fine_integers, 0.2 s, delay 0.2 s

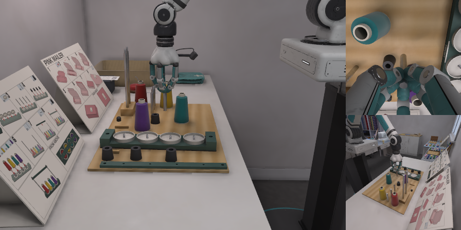R 577 -51 160, 0 -1 -100, 85 53 0, 8, tips 0 -11 147, 11 -3 147, 7 10 147, -7 10 147, -11 -3 147. Base. Camera 562 1058 471, -1 -94 -35, -100 1 1
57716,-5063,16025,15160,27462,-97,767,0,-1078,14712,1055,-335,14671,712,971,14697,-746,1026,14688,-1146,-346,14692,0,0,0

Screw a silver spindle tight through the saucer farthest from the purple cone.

52755,3139,15836,5465,30956,-130,0,0,91,14054,-378,142,13798,-278,-429,13630,258,-279,13741,485,124,13738,-10,6,-1
